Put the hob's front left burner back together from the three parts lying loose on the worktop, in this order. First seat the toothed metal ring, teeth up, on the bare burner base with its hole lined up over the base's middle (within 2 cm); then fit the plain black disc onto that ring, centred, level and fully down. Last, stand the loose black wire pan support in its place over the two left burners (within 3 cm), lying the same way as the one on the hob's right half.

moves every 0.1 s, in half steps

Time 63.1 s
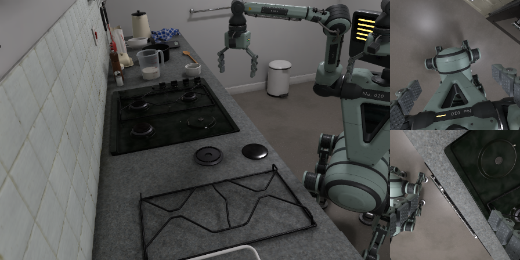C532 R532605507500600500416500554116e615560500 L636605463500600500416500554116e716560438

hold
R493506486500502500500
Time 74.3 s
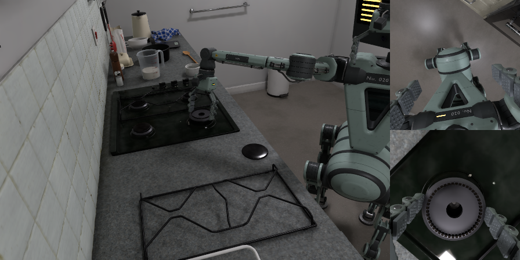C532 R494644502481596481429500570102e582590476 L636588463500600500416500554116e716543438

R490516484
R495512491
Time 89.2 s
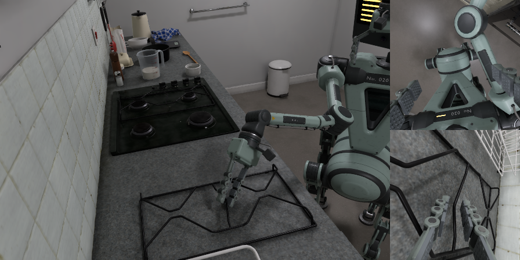C532 R508643384455561435430431484022e611632455 L636588463500600500416500554116e716543438

hold
R502500501500498500478
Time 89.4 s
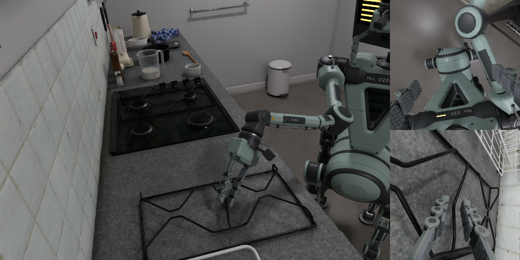C532 R508643384455560434430430484022e611632455 L636588463500600500416500554116e716543438

hold
hold
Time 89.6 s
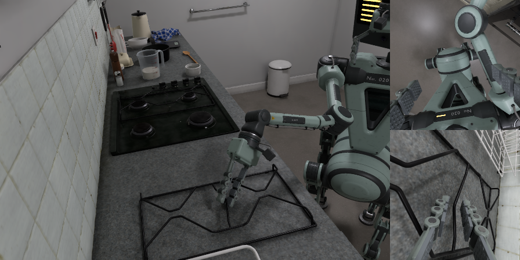C532 R508643384455561434430431484022e610632455 L636588463500600500416500554116e716543438

hold
hold
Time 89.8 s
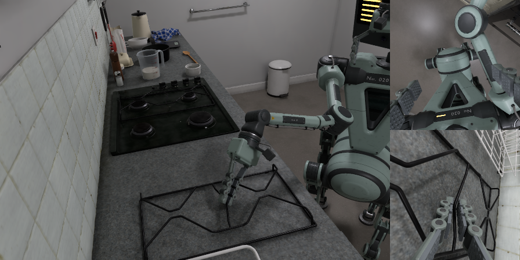C532 R508643384455561434430431484007e610632455 L636588463500600500416500554116e716543438

hold
hold
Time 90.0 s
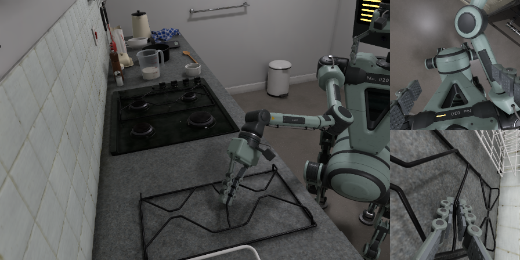C532 R508643384455561434430431484007e611632455 L636588463500600500416500554116e716543438

hold
R500498500500500500500
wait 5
R500496500
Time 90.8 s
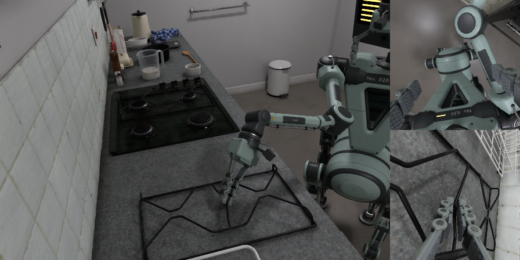C532 R508643384455560434430430484007e611632455 L636588463500600500416500554116e716543438

hold
hold
R496472500
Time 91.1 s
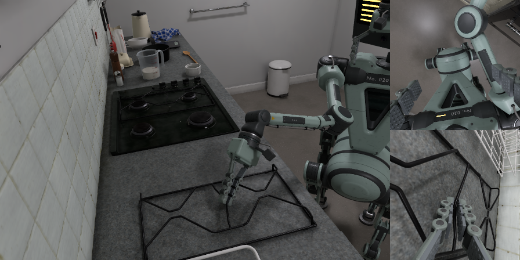C532 R508643384455561434430431484007e611632455 L636588463500600500416500554116e716543438

R489446499
R483426499
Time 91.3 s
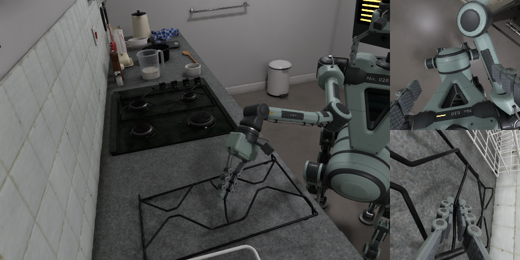C532 R507636384455561435430431483006e608629455 L636588463500600500416500554116e716543438

R481418498
R485408499
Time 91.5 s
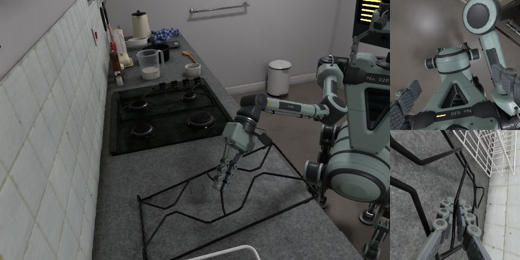C532 R505629383455561435430431483006e604623456 L636588463500600500416500554116e716543438

R489404508
R483422541
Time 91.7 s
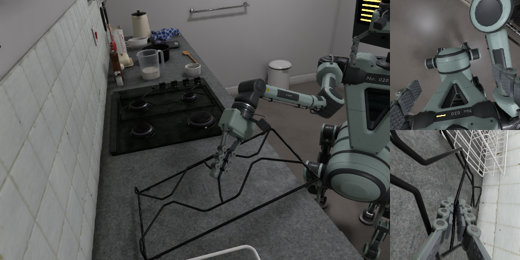C532 R503617385456561435430431483006e601616458 L636588463500600500416500554116e716543438

R476452575e488492506
R466480595e488510506
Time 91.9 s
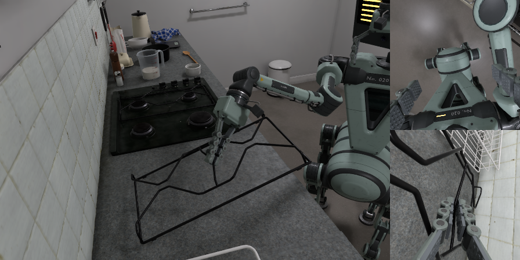C532 R500613394456561434430431483006e599614459 L636588463500600500416500554116e716543438

R465494601
R466498604
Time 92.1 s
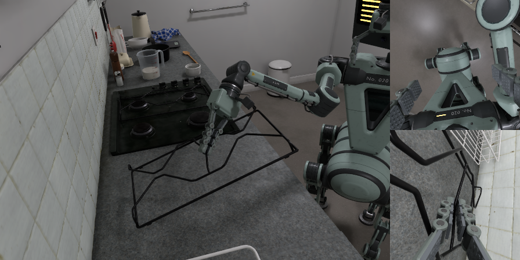C532 R496613405456561434430431483006e598615459 L636588463500600501416500554116e716543438

R465498605
R465500605
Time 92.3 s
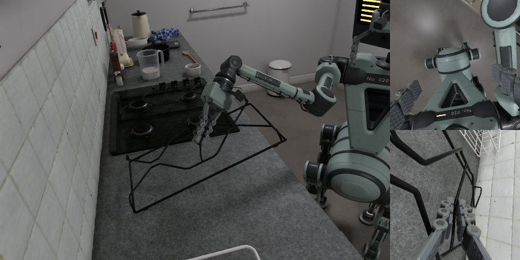C532 R492613417456561434430431483006e595615461 L636588463500600501416500554116e716543438

R465500603
R466498604
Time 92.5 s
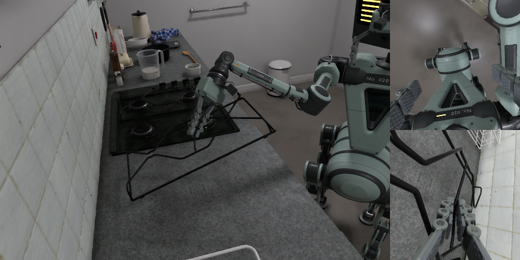C532 R488613428456561434430431483006e592615462 L636588463500600501416500554116e716543438

R466498604e468480520
R466498604e466476524
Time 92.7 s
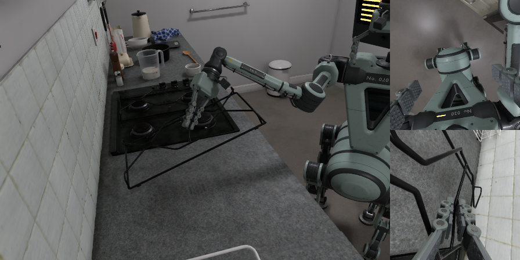C532 R485613436456561434430431483006e588613465 L636588463500600500416500554116e716543438

R466498604e470468526
R467498602e466472530
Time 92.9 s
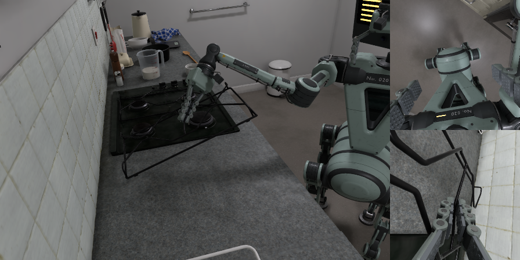C532 R480613450456560434430431484006e584610468 L636588463500600501416500554116e716543438

R468494600e463468536
R466498604e460464543
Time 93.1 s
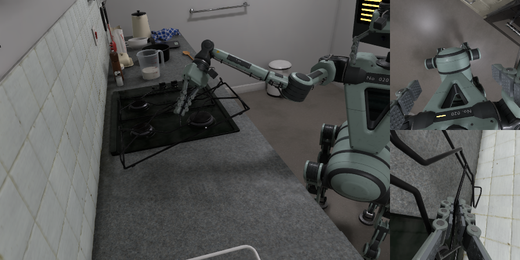C532 R476613462456561434430431483006e579606472 L636588463500600500416500554116e716543438

R467498602e454470549
R467496602e460464552
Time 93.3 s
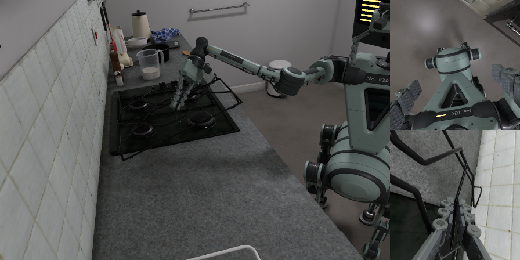C532 R472614473456561434430431483006e574603478 L636588463500600501416500554116e716543438

R467498602e461468554
R470502596
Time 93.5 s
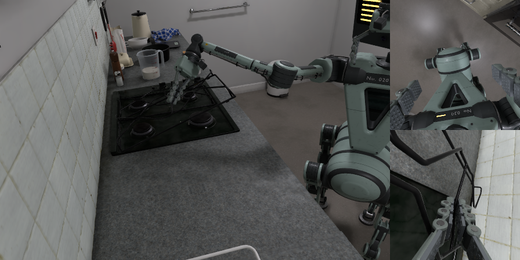C532 R469614484456561434430431483006e569599484 L636587463500600500416500554116e716543438

R471512588
R478520569499502502500
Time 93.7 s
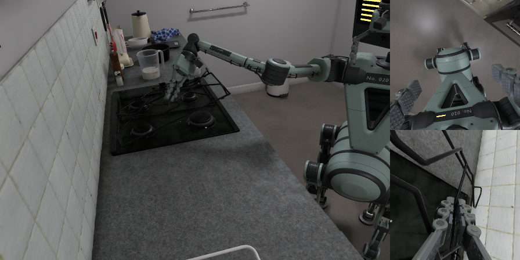C532 R466615491456561434430431483006e565599491 L636588463500600500416500554116e716543438

R487520547
R494510522
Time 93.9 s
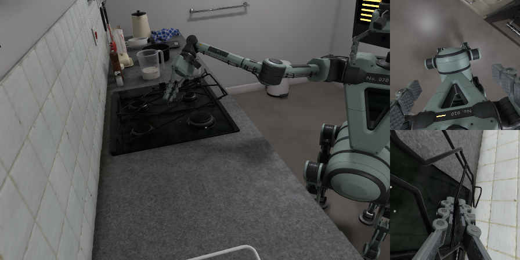C532 R464618497455560434430431484006e563600494 L636588463500600500416500554116e716543438

R499500506
hold
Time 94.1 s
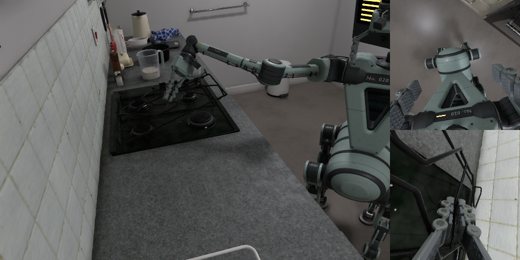C532 R464618498455561434430431484006e562600494 L636588463500600500416500554116e716543438

hold
R500514504
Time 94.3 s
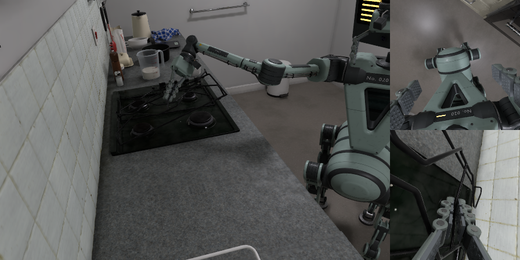C532 R464619498455561434430431484006e562600494 L636588463500600500416500554116e716543438

R499532506
R501540507497502501500
